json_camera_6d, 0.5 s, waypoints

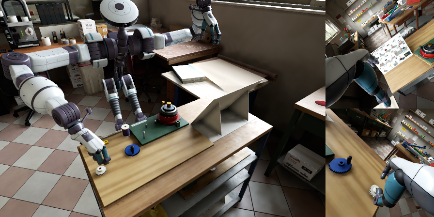R -284 236 845, 4 84 53, 80 30 -53, 21, tips 24 30 133, 25 87 135, 8 54 93. L 305 -465 1264, 0 83 56, -49 -49 72, 119, tips 21 14 152, 30 -130 154, 6 -130 154. Base. Camera 746, 0 -83 -56
{"right": {"position": [-0.284, 0.236, 0.845], "rotation": [0.604, -0.447, 0.660, 0.796, 0.297, -0.527], "gripper": 0.021, "thumb": [0.024, 0.030, 0.133], "index": [0.025, 0.087, 0.135], "middle": [0.008, 0.054, 0.093]}, "left": {"position": [0.305, -0.465, 1.264], "rotation": [-0.872, 0.274, -0.406, -0.490, -0.489, 0.722], "gripper": 0.119, "thumb": [0.021, 0.014, 0.152], "index": [0.030, -0.130, 0.154], "middle": [0.006, -0.130, 0.154]}, "base": [0.000, 0.000, 0.000]}

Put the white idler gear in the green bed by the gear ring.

{"right": {"position": [-0.292, 0.243, 0.838], "rotation": [0.594, -0.449, 0.667, 0.803, 0.292, -0.519], "gripper": 0.021, "thumb": [0.024, 0.030, 0.133], "index": [0.025, 0.087, 0.135], "middle": [0.008, 0.054, 0.093]}, "left": {"position": [0.306, -0.465, 1.264], "rotation": [-0.872, 0.274, -0.407, -0.490, -0.489, 0.722], "gripper": 0.119, "thumb": [0.021, 0.014, 0.152], "index": [0.030, -0.130, 0.154], "middle": [0.006, -0.130, 0.154]}, "base": [0.000, 0.000, 0.000]}
